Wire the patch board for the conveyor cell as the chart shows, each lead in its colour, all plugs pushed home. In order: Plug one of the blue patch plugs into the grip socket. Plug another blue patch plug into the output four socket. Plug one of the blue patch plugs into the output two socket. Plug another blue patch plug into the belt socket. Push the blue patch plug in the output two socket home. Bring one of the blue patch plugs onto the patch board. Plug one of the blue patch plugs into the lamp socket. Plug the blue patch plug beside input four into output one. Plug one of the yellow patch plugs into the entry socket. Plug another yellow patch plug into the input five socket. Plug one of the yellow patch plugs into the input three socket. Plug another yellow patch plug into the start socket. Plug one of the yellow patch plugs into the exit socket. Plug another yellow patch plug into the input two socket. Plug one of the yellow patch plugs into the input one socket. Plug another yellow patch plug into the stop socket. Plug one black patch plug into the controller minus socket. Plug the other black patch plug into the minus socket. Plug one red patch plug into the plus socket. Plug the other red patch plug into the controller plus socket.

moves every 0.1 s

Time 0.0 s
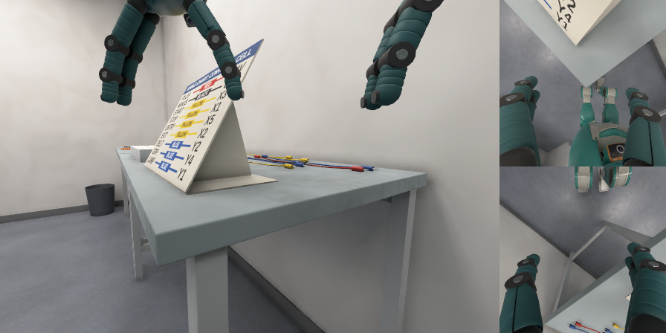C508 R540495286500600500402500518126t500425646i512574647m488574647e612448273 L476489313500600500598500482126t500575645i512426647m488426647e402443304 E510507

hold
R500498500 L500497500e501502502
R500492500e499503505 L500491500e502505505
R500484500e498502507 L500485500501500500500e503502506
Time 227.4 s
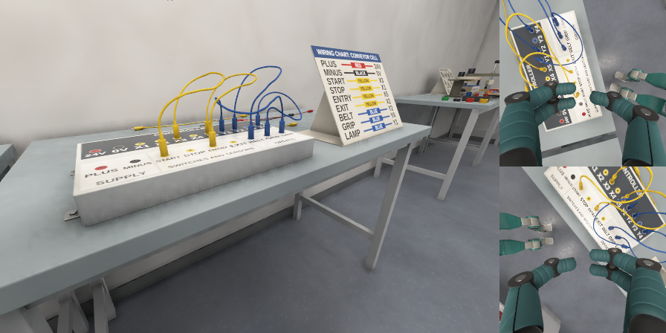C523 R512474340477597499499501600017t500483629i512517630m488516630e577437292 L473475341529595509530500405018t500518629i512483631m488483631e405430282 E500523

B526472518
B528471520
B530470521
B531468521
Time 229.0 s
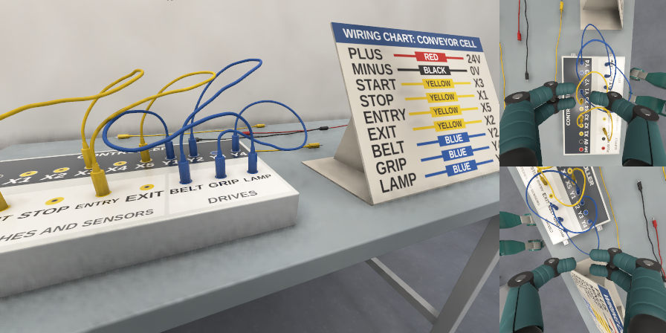C523 R512474340477597499499501600017t500483629i512517630m488516630e577437291 L473475341529595509530500405018t500518629i512483631m488483631e405430281 E500523

B537462525
B537462525
B536463525
B535463525
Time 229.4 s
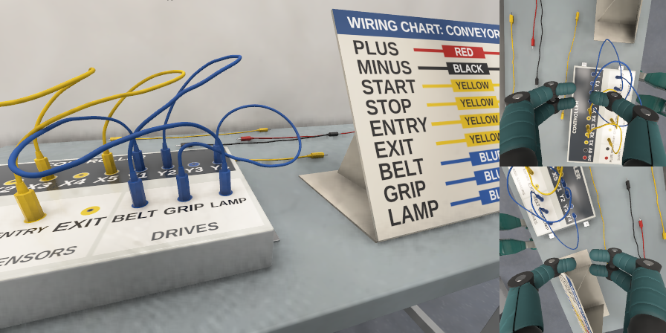C523 R512474340477597499499501600017t500483629i512517630m488516630e577437291 L473475341529595509530500405018t500518629i512483631m488483631e405430281 E500523

B535464524
B534465523
B533466522
B532467522
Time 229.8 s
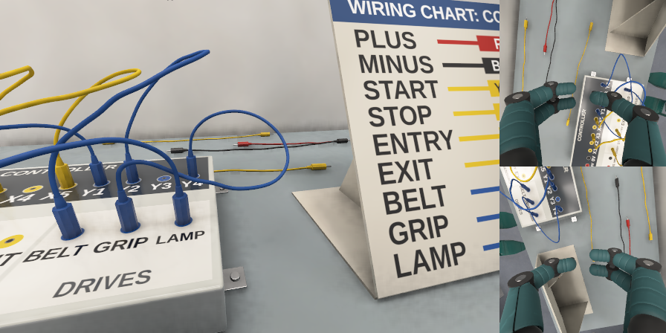C523 R512474340477597499499501600017t500483629i512517630m488516630e577437291 L473475341529595509530500405018t500518629i512483631m488483631e405430281 E500523

B530468521
B529470520
B528471519
B526472518
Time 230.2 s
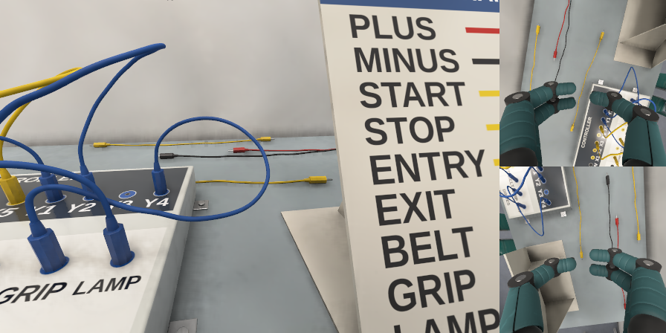C523 R512474340477597499499501600017t500483629i512517630m488516630e577437291 L473475341529595509530500405018t500518629i512483631m488483631e405430281 E500523

B525474517
B523476516
B521477515
B520479514
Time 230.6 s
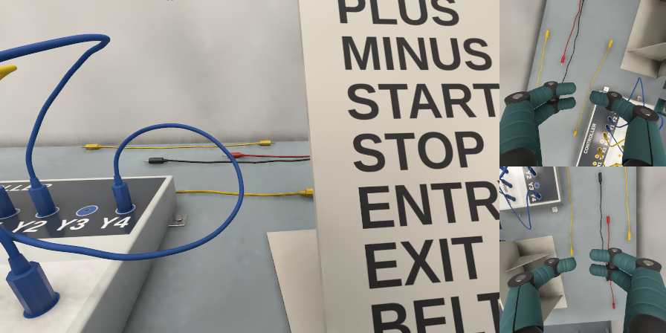C523 R512474340477597499499501600017t500483629i512517630m488516630e577437291 L473475341529595509530500405018t500518629i512483631m488483631e405430281 E500523

B518481513
B516484511
B514486510
B512487508
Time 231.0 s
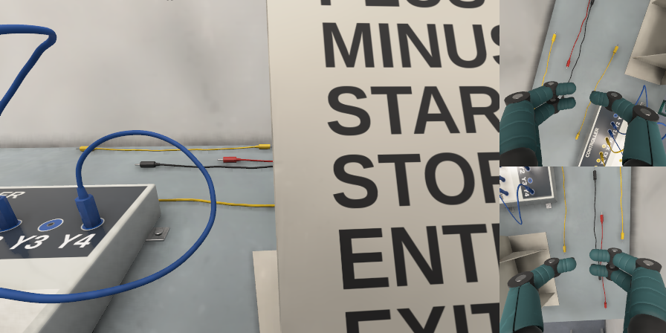C523 R512474340477597499499501600017t500483629i512517630m488516630e577437291 L473475341529595509530500405018t500518629i512483631m488483631e405430281 E500523

B509489507
B507492505
B506494504
B504496503
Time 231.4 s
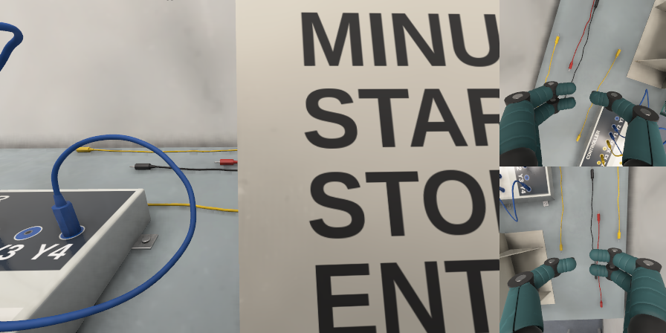C523 R512474340477597499499501600017t500483629i512517630m488516630e577437291 L473475341529595509530500405018t500518629i512483631m488483631e405430281 E500523

hold
hold
hold
hold
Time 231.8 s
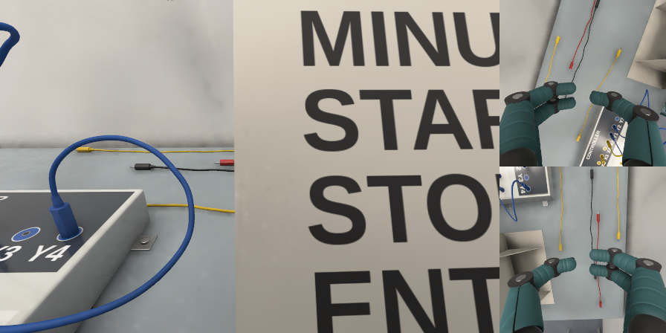C523 R512474340477597499499501600017t500483629i512517630m488516630e577437292 L473475341529595509530500405018t500518629i512483631m488483631e405430282 E500523

hold
hold
Re501495497
Re500487494
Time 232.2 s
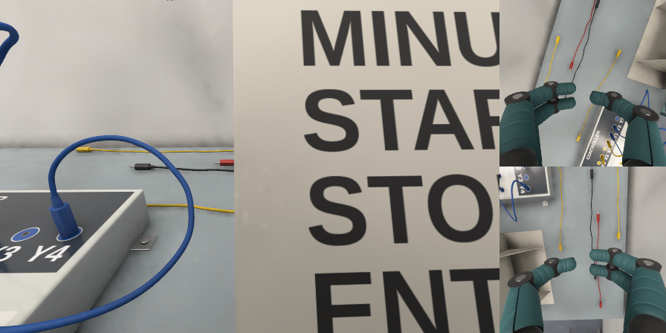C523 R512474340477597499499501600017t500483629i512517630m488516630e577436291 L473475341529595509530500405018t500518629i512483631m488483631e405430281 E500523

Re498483493
Re498485493
Re497486494
Re497487494
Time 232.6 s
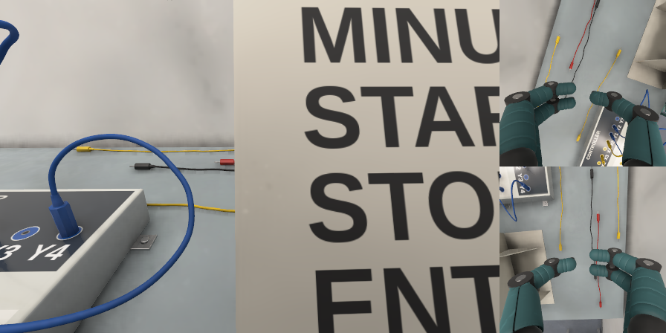C523 R512474340477597499499501600017t500483629i512517630m488516630e576429288 L473475341529595509530500405018t500518629i512483631m488483631e405430281 E500523

hold
hold
hold
hold
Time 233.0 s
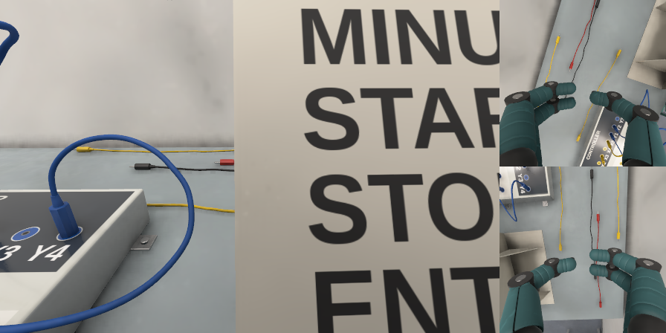C523 R512474340477597499499501600017t500483629i512517630m488516630e576427287 L473475341529595509530500405018t500518629i512483631m488483631e405430281 E500523

R500502499t500498500i500501500m500502500
R500513494500500497500t500497500i500503500m500503500
R499526489500501495500
R499536484500501493500i500502500e504502500
